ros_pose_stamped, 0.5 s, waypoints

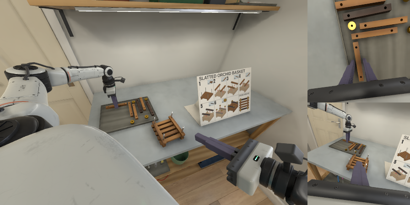R 395 75 181, 19 89 -42, 98 -21 0, 0. L 356 641 23, 0 0 -100, -49 -87 0, 30. Base. Head 43 40. Camera 132 58 520, 56 52 -64, 68 -73 0
right_pose: {position: {x: 0.3947, y: 0.0749, z: 0.1808}, orientation: {x: -0.656, y: -0.530, z: -0.419, w: 0.336}}
right_gripper: {position: 0.0000}
left_pose: {position: {x: 0.3564, y: 0.6409, z: 0.0233}, orientation: {x: -0.967, y: 0.255, z: 0.000, w: 0.001}}
left_gripper: {position: 0.0299}
base: {forward: 0.0000, left: 0.0000, turn_left: 0.000}
head: {pan: 0.751, tilt: 0.699}

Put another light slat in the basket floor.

right_pose: {position: {x: 0.3945, y: 0.0748, z: 0.1806}, orientation: {x: -0.656, y: -0.530, z: -0.419, w: 0.336}}
left_pose: {position: {x: 0.3565, y: 0.6408, z: 0.0233}, orientation: {x: -0.968, y: 0.250, z: -0.001, w: 0.001}}
left_gripper: {position: 0.0000}
base: {forward: -0.0001, left: 0.0000, turn_left: 0.000}
